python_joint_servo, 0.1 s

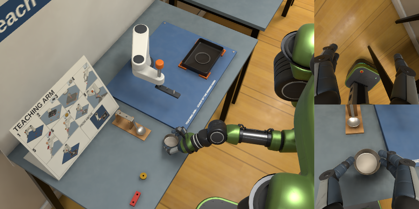R joints -10 -33 123 26 -40 83, 419 -185 807, 69 -27 -67, -27 -96 11, 56, tips 0 -37 146, 12 35 146, -12 38 147. L joints 32 15 74 46 -86 85, 550 404 728, 14 -3 -99, 51 -85 10, 126, tips 0 75 145, 12 -74 147, -12 -74 147. Torso joints 597. Base. Camera 248 507 2092, 18 -54 -82, -94 -33 1
right.servo_j([-0.171, -0.584, 2.146, 0.452, -0.695, 1.442])
right.gripper.move(0.056)
right.move_thumb(0.000, -0.037, 0.146)
right.move_index(0.012, 0.035, 0.146)
right.move_middle(-0.012, 0.038, 0.147)
left.servo_j([0.558, 0.257, 1.299, 0.805, -1.495, 1.478])
left.gripper.move(0.126)
left.move_thumb(0.000, 0.075, 0.145)
left.move_index(0.012, -0.074, 0.147)
left.move_middle(-0.012, -0.074, 0.147)
torso.move(0.597)
base.move(0.000, 0.000, 0.000)

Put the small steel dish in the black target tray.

right.gripper.move(0.009)
right.move_thumb(0.000, -0.007, 0.137)
right.move_index(0.012, 0.013, 0.141)
right.move_middle(-0.012, 0.013, 0.141)
